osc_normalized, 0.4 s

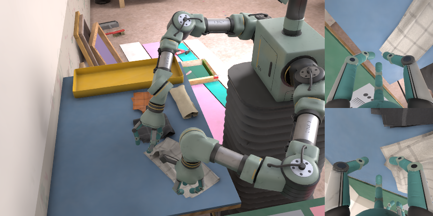R 590 115 61, 31 26 -92, -88 44 -17, 56, tips 0 -36 146, 31 18 147, -31 18 147. L 482 347 68, 7 -14 -99, -2 -99 14, 23, tips 0 20 146, 17 -9 147, -17 -10 147. Base. Camera 609 1028 961, -8 -78 -62, -99 14 -5

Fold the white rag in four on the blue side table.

[-0.066, 0.028, -0.127, -0.015, -0.014, 0.049, 0.22, 0.000, 0.000, 0.000, 0.000, 0.000, 0.000, 0.000, 0.000, 0.000, 0.000, 0.000, 0.000, 0.000, 0.000, 0.000, 0.68, 0.000, 0.000, 0.000, 0.000, 0.000, 0.000, 0.000, 0.000, 0.000, 0.000, 0.000, 0.000]
